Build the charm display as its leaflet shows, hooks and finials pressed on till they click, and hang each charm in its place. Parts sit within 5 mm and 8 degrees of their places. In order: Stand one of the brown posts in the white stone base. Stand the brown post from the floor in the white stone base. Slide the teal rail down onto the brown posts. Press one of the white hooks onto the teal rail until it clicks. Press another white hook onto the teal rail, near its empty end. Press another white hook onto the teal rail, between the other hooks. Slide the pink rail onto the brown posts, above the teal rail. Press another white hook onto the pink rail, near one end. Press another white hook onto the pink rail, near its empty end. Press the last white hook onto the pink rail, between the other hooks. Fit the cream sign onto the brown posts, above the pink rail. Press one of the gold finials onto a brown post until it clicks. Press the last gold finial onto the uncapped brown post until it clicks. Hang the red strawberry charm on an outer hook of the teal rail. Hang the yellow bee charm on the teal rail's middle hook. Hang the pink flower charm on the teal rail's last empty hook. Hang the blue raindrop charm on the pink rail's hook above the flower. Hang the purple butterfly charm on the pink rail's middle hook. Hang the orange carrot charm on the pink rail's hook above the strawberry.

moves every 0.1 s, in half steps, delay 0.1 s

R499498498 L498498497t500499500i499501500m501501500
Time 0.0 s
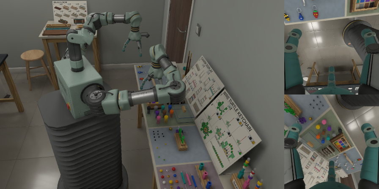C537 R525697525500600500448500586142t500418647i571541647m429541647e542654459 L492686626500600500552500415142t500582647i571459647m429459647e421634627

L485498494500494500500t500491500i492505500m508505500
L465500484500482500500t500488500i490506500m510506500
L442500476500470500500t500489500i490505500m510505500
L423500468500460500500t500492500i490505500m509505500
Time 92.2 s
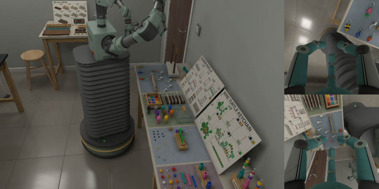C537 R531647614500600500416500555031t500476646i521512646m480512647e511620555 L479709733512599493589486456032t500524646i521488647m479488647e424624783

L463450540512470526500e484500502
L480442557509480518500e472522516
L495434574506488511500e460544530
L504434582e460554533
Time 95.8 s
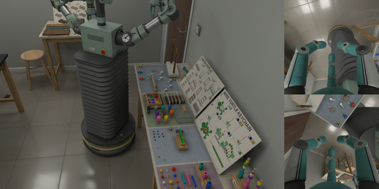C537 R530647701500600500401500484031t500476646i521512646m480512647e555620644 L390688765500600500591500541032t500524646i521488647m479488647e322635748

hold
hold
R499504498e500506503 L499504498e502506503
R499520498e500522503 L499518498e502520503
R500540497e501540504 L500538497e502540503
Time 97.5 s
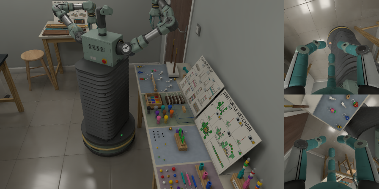C537 R530667701500600500401500484031t500476646i521512646m480512647e555640644 L390708765500600500591500541032t500524646i521488647m479488647e322655748

R499498498
R500500497500498500500t500498500i502501500m498501500
R508508494500490500500
R520518493500478500500 L499498496
R532530489500466500500
R542536486500456500500
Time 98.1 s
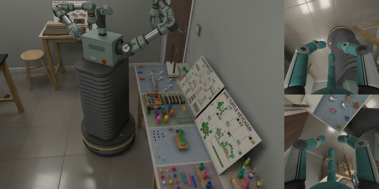C537 R531668701500600500402500479035t500475646i522513646m478513647e556641643 L390708765500600500591500541032t500524646i521488647m479488647e322655748

R545538484500452500500
R548538484500452500500
R548536484500452500500
R548534484502452499500
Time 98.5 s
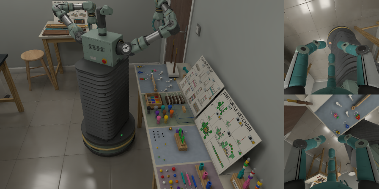C537 R538675699500600500411500454035t500474646i522513646m478513647e559645639 L390708765500600500591500541032t500524646i521488647m479488647e322655748

R550532483502452499500
R551530482502452499500
R554528482500452500500 L499498498
R555524484500452500500
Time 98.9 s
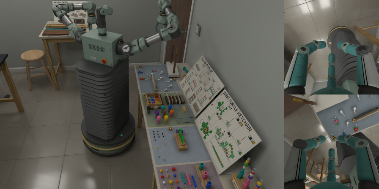C537 R548681697500600500430500429035t500474646i522513646m478513647e561651633 L390708765500600500591500541032t500524646i521488647m479488647e322655748

R555522484500452500500
R555520484500450500500
R556518481500450500500
R556516481500450500500e505518486
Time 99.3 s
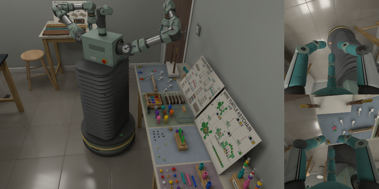C537 R557685695499600500449500414035t500474646i522513646m478513647e562653630 L390708765500600500591500541032t500524646i521488647m479488647e322655748

R557514480500452497500e507522490
R558516481500452497500e510526493
R558516481500452497500e507520492
R557516482500452500500e506518495
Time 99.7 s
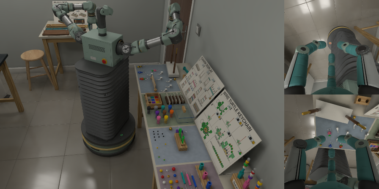C537 R566688692500600500476500403035t500474646i522513646m478513647e563657627 L390708765500600500591500541032t500524646i521488647m479488647e322655748

R556518481500452500500e506518495
R554520482500452500500e506520495
R552524483500452500500e508522497
R551528484500450500500e508524497
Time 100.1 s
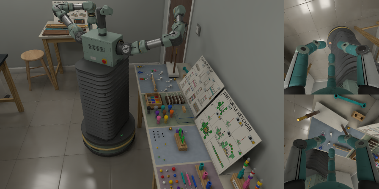C537 R577692689499600500507500400035t500474646i522513646m478513647e564661625 L390708765500600500591500541032t500524646i521488647m479488647e322655748

R548534484502450499500
R545538486500450497500
R540542487500452497500e508532494
R536544488499452498500
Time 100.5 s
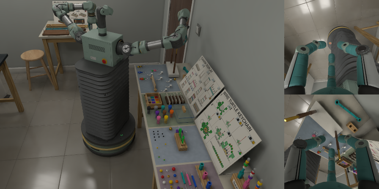C537 R586698687500600500535500406035t500474646i522513646m478513647e565665624 L390708765500600500591500541032t500524646i521488647m479488647e322655748

R533548488500452500500
R532550489500452500500
R529552488500452500500
R527554490500452500500e508536497
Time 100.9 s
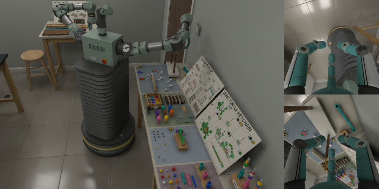C537 R591706685500600500557500418035t500474646i522513646m478513647e566669624 L390708765500600500591500541032t500524646i521488647m479488647e322655748

R523554490502452499500
R524554492502452499500
R521556492502452499500
R520554493500452500500
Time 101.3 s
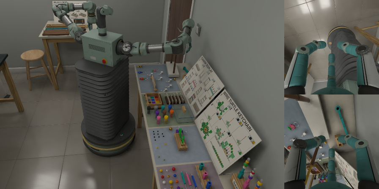C537 R597716684500600500580500440035t500474646i522513646m478513647e567676622 L390708765500600500591500541032t500524646i521488647m479488647e322655748

R518556491500452500500
R520556493500452500500
R520556493502452499500
R517556492502452499500
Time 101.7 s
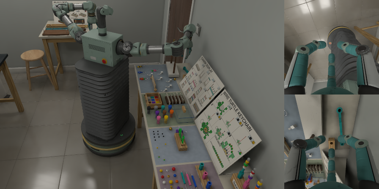C537 R600725683500600500592500461035t500474646i522513646m478513647e568679622 L390708765500600500591500541032t500524646i521488647m479488647e322655748

R517558492500452500500
R517558492500452500500
R518556494500452500500
R518556494502452499500
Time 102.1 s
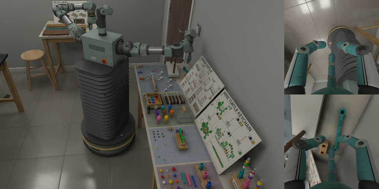C537 R604737682499600500600500492035t500474646i522513646m478513647e568682622 L390708765500600500591500541032t500524646i521488647m479488647e322655748

R520554493502452499500
R521554492502454499500
R533550490500464500500
R542546489500478500500
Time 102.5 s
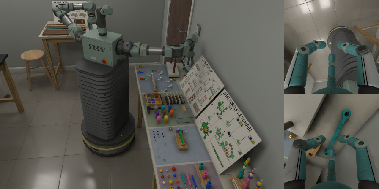C537 R608747681500600500598500520035t500474646i522513646m478513647e569684623 L390708765500600500591500541032t500524646i521488647m479488647e322655748

R537530490500490500500
hold
hold
hold
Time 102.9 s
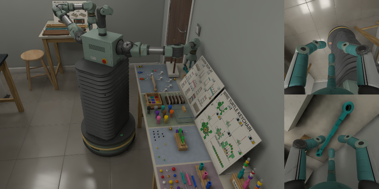C537 R613752680499600500596501527035t500474646i522513646m478513647e569684626 L390708765500600500591500541032t500524646i521488647m479488647e322655748

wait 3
R497496500
R496496501
hold
hold
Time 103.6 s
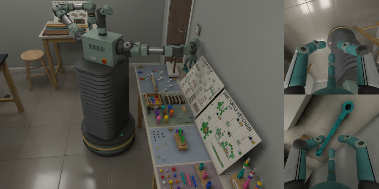C537 R613752680499600500596501527035t500474646i522513646m478513647e569684625 L390708765500600500591500541032t500524646i521488647m479488647e322655748

hold
R496504495
R497512492500500497500
R496524491e501516494
R496530495e502520499
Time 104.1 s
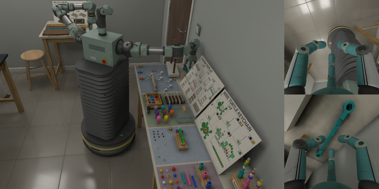C537 R613754679500600500596500527035t500474646i522513646m478513647e569685624 L390708765500600500591500541032t500524646i521488647m479488647e322655748

R498534497e502514506
R499534498e503512508
R499528498
R497524500
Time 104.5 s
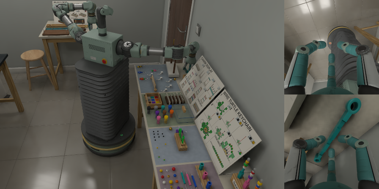C537 R613760679501600500596500527035t500474646i522513646m478513647e569687625 L390708765500600500591500541032t500524646i521488647m479488647e322655748

R496514498
hold
hold
hold
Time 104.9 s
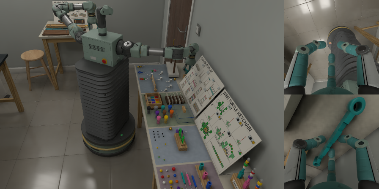C537 R613762679501600500596499527035t500474646i522513646m478513647e569689625 L390708765500600500591500541032t500524646i521488647m479488647e322655748

Rt500503500i497498500m504498500
Rt500504500i496498500m504497500
Rt500504500i496498500m504497500
Rt500504500i496498500m505497500
Rt500504500i496498500m505498500
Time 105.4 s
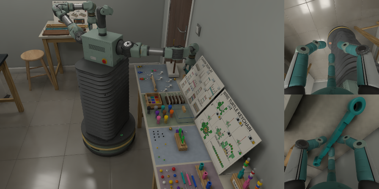C537 R613762679501600500596499527027t500479646i519511647m482510647e569689625 L390708765500600500591500541032t500524646i521488647m479488647e322655748

Rt500504500i496498500m505497500
Rt500504500i496498500m505497500
Rt500504500i496497500m505497500
Rt500504500i496497500m505497499
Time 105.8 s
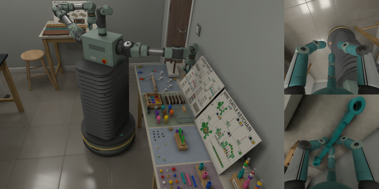C537 R613762679501600500596499527015t500484647i514508647m488507647e569689625 L390708765500600500591500541032t500524646i521488647m479488647e322655748

Rt500499500i495497500m500500499
Ri495497500
Ri495496499
Ri494496499
